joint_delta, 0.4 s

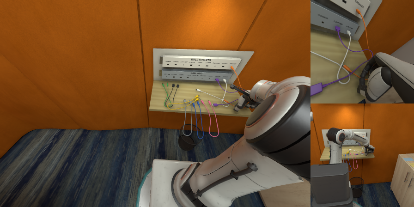R joints 41 1 118 -6 25 -4, 502 -357 877, 5 0 -100, 72 -69 4, 0, tips 25 57 155, 27 76 156, 10 62 93, -14 58 83, -30 58 75. Torso joints 353. Base. Camera 19 161 1419, 67 4 -74, 7 -100 0

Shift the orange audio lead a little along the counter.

R504498497502508490500t501509496i501491496m500502496r500503496l500501498 B500500500
